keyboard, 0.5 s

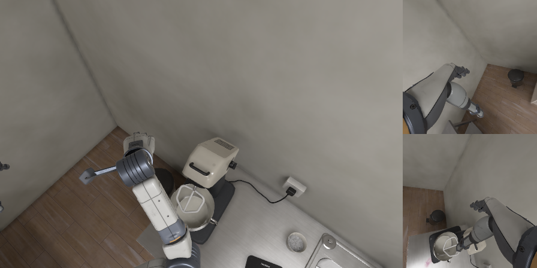R -168 693 299, 0 100 0, -26 0 97, 96, tips 15 -12 123, 21 106 124, 4 106 125, -13 107 122, -28 104 102. L -525 695 227, 0 100 0, 26 0 -97, 96, tips 15 12 123, 21 -106 124, 4 -106 125, -13 -107 122, -28 -104 102. Camera 2289, 1 87 49, 100 -1 0

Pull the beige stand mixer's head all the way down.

R> f46 L> f45
